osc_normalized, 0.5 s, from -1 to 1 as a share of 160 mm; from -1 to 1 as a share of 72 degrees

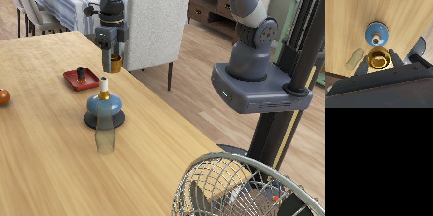R 585 121 970, -1 0 -100, -49 -87 0, 58. Base. Camera 647 926 1346, -23 -81 -55, -97 22 8

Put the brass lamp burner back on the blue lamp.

[0.153, -0.072, -0.119, 0.000, 0.000, 0.000, 0.09, 0.000, 0.000, 0.000]
